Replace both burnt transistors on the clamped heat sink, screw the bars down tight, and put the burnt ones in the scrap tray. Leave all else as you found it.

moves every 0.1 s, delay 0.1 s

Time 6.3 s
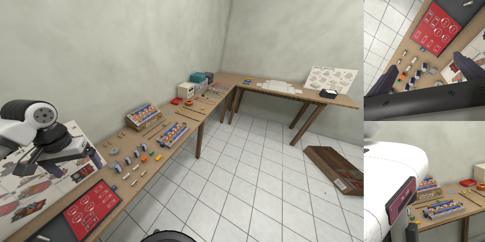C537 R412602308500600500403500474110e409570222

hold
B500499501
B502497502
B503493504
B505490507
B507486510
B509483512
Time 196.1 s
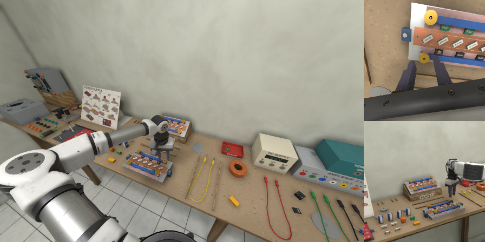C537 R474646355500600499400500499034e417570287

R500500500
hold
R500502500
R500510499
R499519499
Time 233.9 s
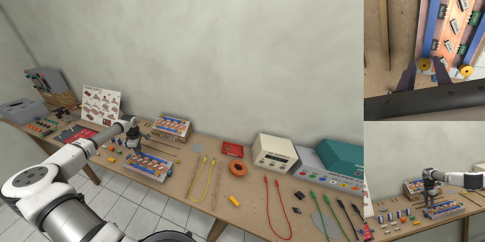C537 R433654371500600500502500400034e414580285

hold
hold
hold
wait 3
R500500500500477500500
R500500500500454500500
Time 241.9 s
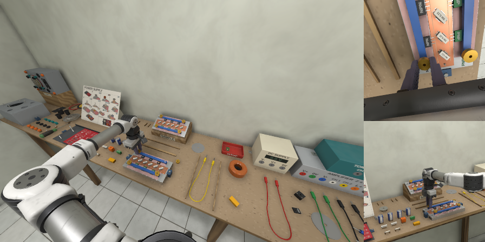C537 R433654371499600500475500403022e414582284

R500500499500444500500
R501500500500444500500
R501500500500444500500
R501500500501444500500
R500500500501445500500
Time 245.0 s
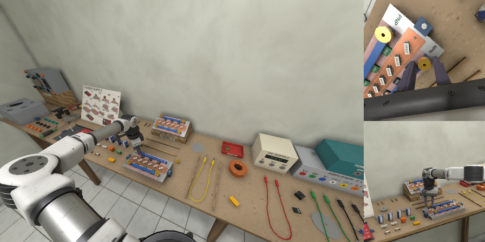C537 R433653371500600500457500590032e416572286

R500500499500556500500
R500500499500556500500
R500500500500556500500
R500500501500556500500
R500501500500555500500
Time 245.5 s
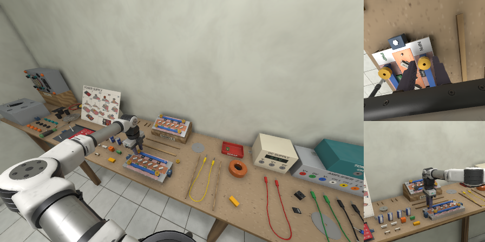C537 R433653371500600500551500586032e415575285

R500500500500555500500
R500500500500556500500
R500500500500556500500
R500500500500556500500
R500500500500556500500
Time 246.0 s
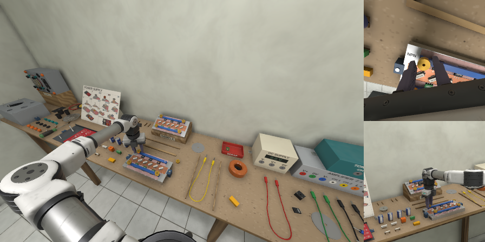C537 R433653371500600500600500506032e414578285

R500500500500556500500
R500500500500556500500
R500500500500556500500
R500500500500556500500
R500500500500556500500
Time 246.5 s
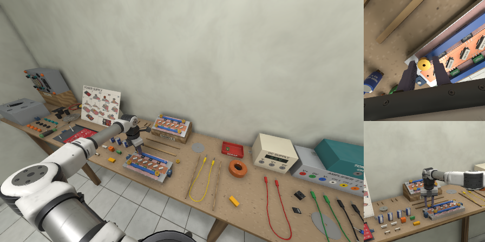C537 R433653371500600500560500420032e414579285

R500500500500556500500
R500500500500555500500
R500500500500555500500
R500500500500556500500
R500500500500556500500
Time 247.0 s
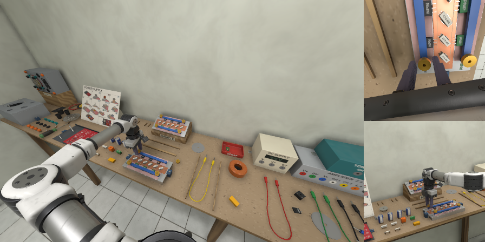C537 R433653371500600500468500405032e414581284

R500500500500556501500
R500500500500556501500
R500500500500552500500
R500500500500534500500
R500500500500514500500
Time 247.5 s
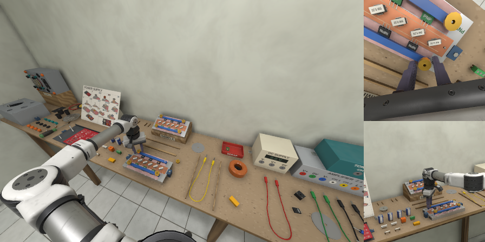C537 R433653371500600500404500470032e413582284

hold
R499500500500500500468
hold
hold
hold
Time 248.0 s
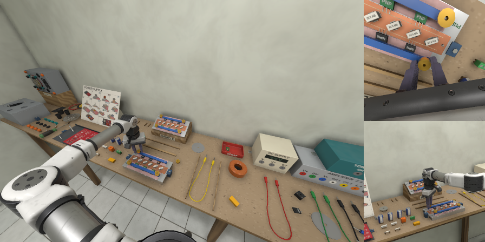C537 R433653371500600500403500476023e413582284

hold
hold
R500500500500478500500
R500500500500456500500
R500500500500445500500
R500500500500444500500e500501500
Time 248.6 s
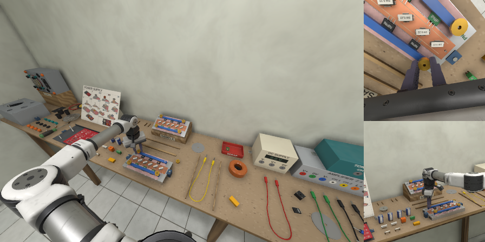C537 R433653371500600500419500441022e413582284

R500500500500444500500
R500500500500444500500
R500500500500444500500
R500500500500444499500
R500500500500444499500
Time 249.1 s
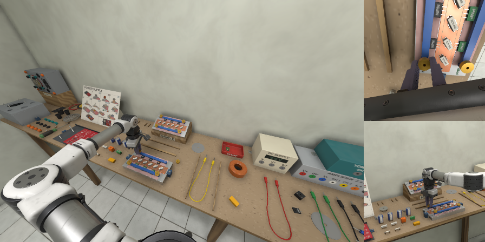C537 R433654371499600499504500400022e414581285

R500500499500444500500
R500500499500444500500
R500500499500444500500
R500500499500444500500
R500500499500444500500
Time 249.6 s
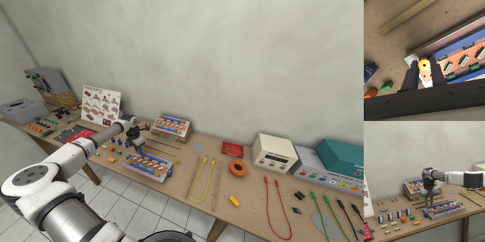C537 R433653372500600500586500448022e414580285

R500500499500444500500
R500500499500444500500
R501500499500444500500
R501500499500444500500
R501500499500444500500
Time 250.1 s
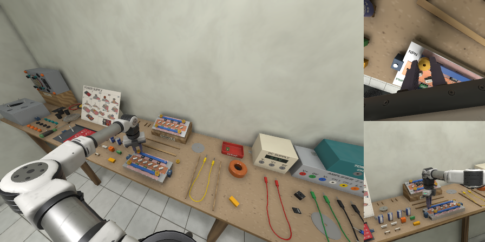C537 R433653372500600500591500543022e414577285

R501500499500444500500e500498499
R501500499501445500500
R501500499501445500500
R501500499500444499500
R501500499500444499500
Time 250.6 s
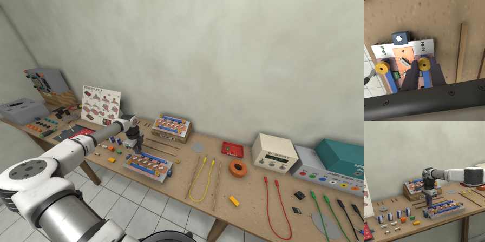C537 R433653371500600500515500599022e415575285

R501500500500444499500
R501500500500444500500
R501500500500444500500
R501500500500448500510
R501500500500466500500
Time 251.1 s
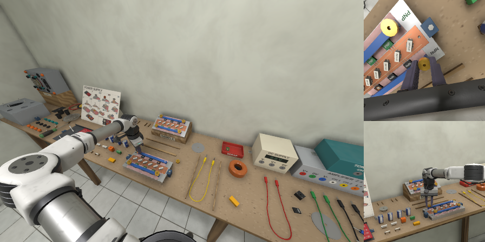C537 R433653371500600500426500568022e416571286

hold
hold
R500500500501500500500
hold
R500500500500500500500
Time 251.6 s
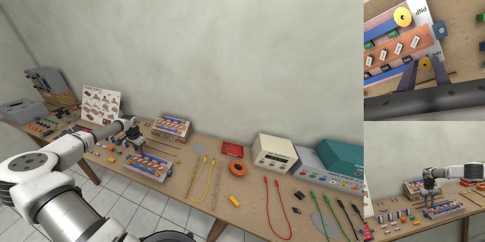C537 R433653371500600501414499551032e416570286

hold
hold
hold
R500500500500522500500
R500500500500544500500
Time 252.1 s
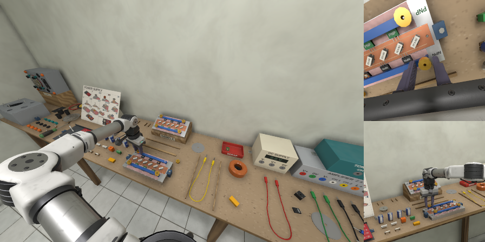C537 R433653371500600500415500553032e416570286

R499500500500555500500
R499500500500555500500
R500500500500555500500
R500500500500556500500
R500500500500556500500
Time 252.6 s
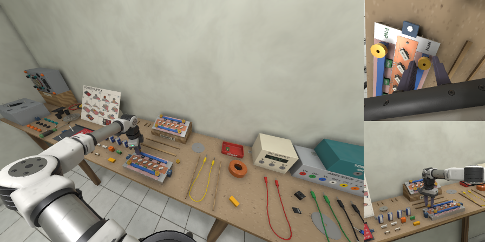C537 R433653371500600500493500600032e415573285

R500500500500556500500
R500500500500556500500
R500501499500556500500
R500500499500556500500
R500500500501556500500
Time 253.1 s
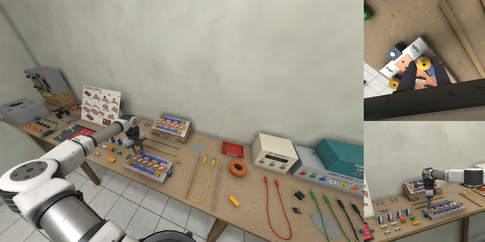C537 R433653371501600499580500561032e415576285

R500500501501556500500
R500500500500556500500
R500500500500555501500
R500500500500555501500
R500500500500556500500
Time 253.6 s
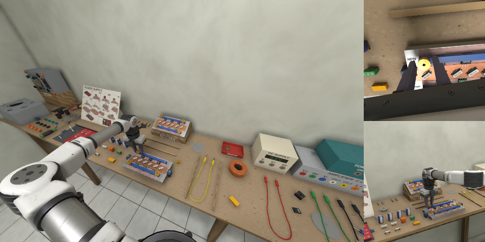C537 R433653371500600500595500468032e414578285

R500500500500556500500
R500500500500556500500
R500500500500556500500
R500500500500556500500
R500500500500556500500
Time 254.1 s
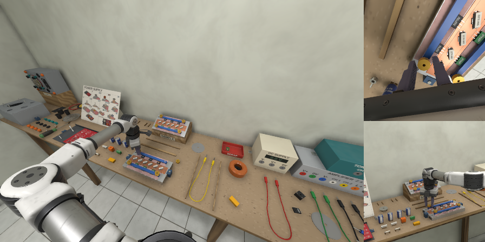C537 R433653371500600500526500403032e414580284

R500500500500556501500
R500500500500556501500
R500500500500556500500
R500500500500555500500
R500500500500555500500
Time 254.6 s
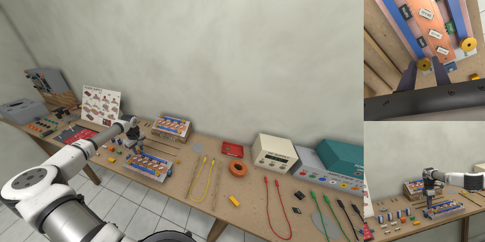C537 R433653371500600500434500425032e414581284

R500500500500552501500
R499500500500534501500
R500500500500514500500
hold
R500500500500500500468
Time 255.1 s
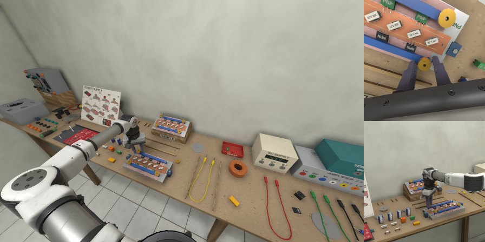C537 R433653371500600500403500475032e413582284

hold
hold
hold
hold
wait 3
R500500500500478500500
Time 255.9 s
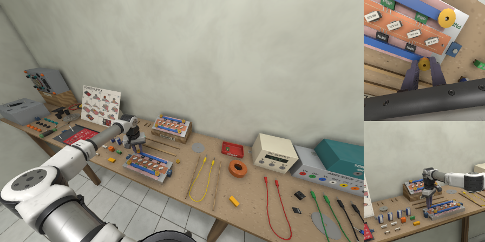C537 R433653371500600500403500475022e413582284

R500500500500456500500e500501500
R500500500500445500500
R500500500500445499500
R500500500500445499500
R500500500500444500500
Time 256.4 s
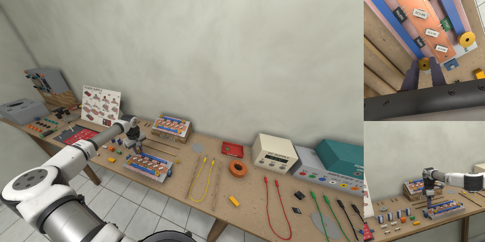C537 R433653371499600500440500420022e414582284

R500500500500444500500
R500500500500444500500
R500500500500444500500
R500500499500444499500
R500500499500444499500
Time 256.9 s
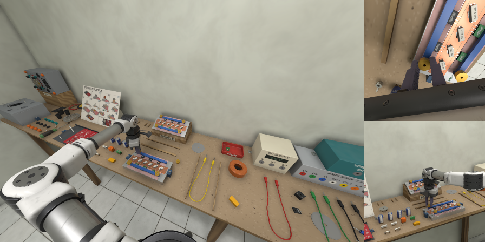C537 R433653372499600499533500406022e414580285

R500500499500444500500
R500500499500444500500
R500500499500444500500e500499500
R500500499500445500500
R500500499500445500500
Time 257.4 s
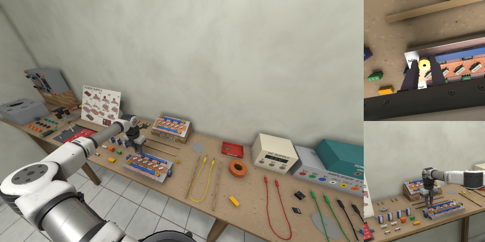C537 R433653372500600500597500475022e414579285

R501500499500444500500
R501500499500444500500
R501500499500444500500
R501500499500444500500
R501500499500444500500
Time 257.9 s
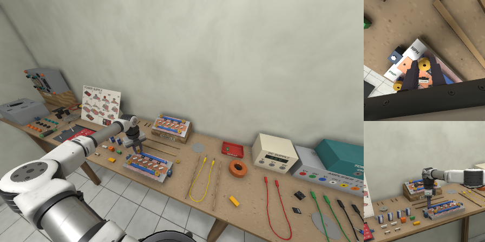C537 R433653372500600500575500567022e415576285

R501500499501445500500
R501500499501445500500
R501500499500444499500
R501500500500444499500e501497501
R501501500500444499500
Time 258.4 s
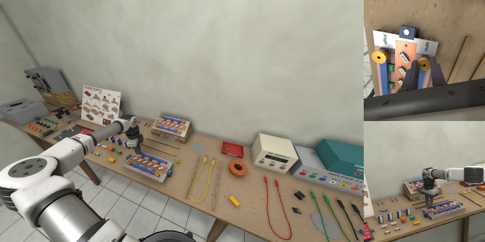C537 R432653371500600500486500599022e415573285

R501501500500444500500
R501501500500448500510
R501501500500466500500
hold
hold
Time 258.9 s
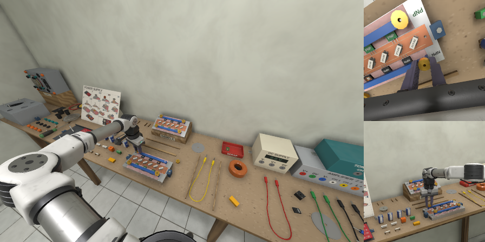C537 R433653371500600500415500553023e416570286

R500499500501500500500
R500499500
hold
hold
R500500500500522500500
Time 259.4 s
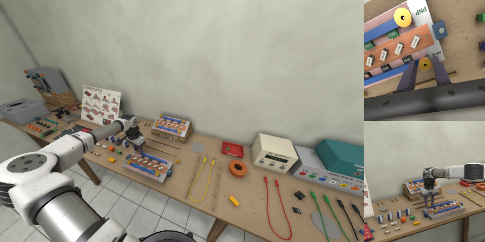C537 R433653371500600501414499551032e416570286

R500500500500544500500
R500500500500555500500
R499500500500555500500
R500500500500556500500
R500500500500556500500
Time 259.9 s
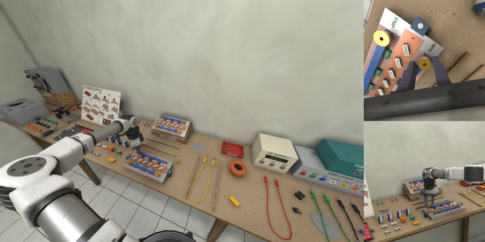C537 R433653371500600501466499594032e415573285

R500500500500556501500
R500500500500556501500
R500500500500556500500
R500500500500556500500
R500500500500556500500
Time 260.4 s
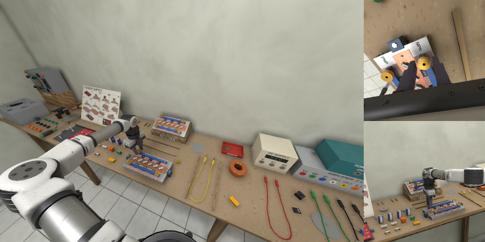C537 R433653371500600500559500581032e415576285

R500500500500556500500
R500500500500555500500
R500500500500555500500
R500500500500556500500
R500500500500556500500
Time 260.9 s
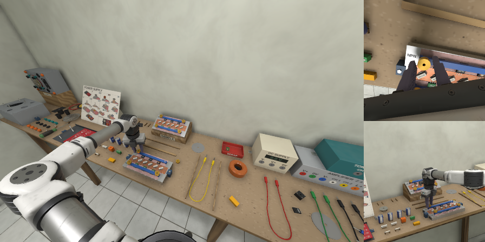C537 R433653371501600500600499496032e414578285

R500500500500556500500
R500500500500556500500
R500500500500556500500
R500500500500556500500
R500501500500556500500
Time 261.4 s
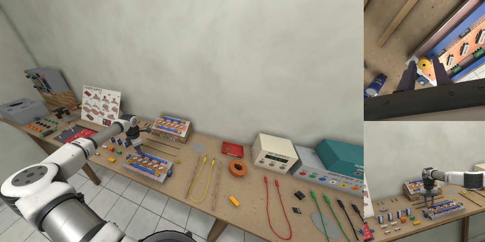C537 R433653371500600499552499415032e414580285

R500501500500556501500
R500500500500556501500
R500499500500555500500
R500500500500555500500
R500500500500556500500
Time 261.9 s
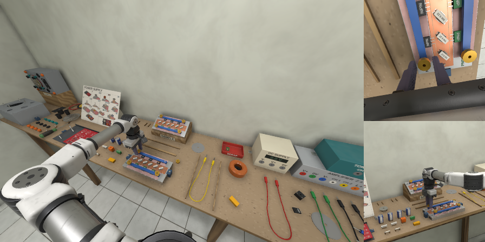C537 R433653371499600500458499409032e414581284

R500500500500556500500
R500500500500552500500
R500500500500534500500
R500500500500514500500
hold
